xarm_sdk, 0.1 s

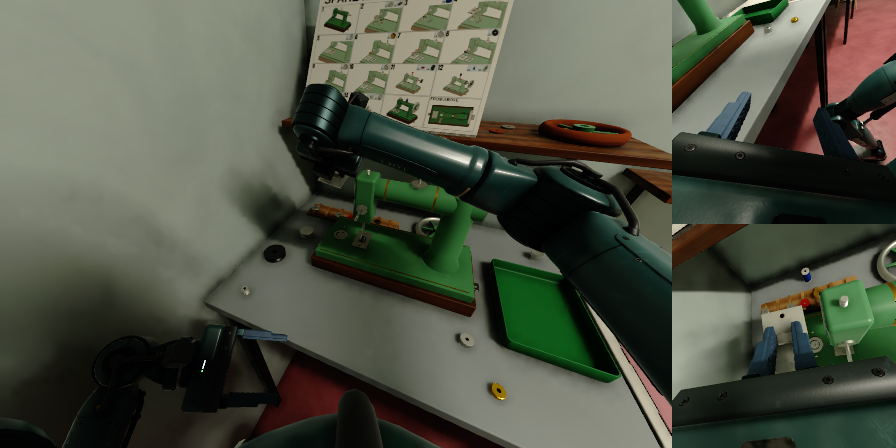R 585 39 1057, 76 -4 -65, -25 -94 -22, 19. L 272 121 833, 15 -93 -33, -88 2 -47, 76. Base. Head 4 36. Camera 116 6 1253, 80 6 -59, 7 -100 0
right.set_servo_cartesian([584.9, 39.1, 1056.9, -160.9, -46.8, -28.8])
right.set_gripper_position(146)
left.set_servo_cartesian([271.9, 121.3, 832.9, -125.3, -55.2, -140.4])
left.set_gripper_position(588)
base.move(0.0, 0.0, 0.0)
head.move(4.1, 36.3)

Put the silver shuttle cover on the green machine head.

right.set_servo_cartesian([586.5, 48.5, 1004.3, -166.7, -46.3, -25.2])
right.set_gripper_position(67)
base.move(0.0, -0.1, 0.0)
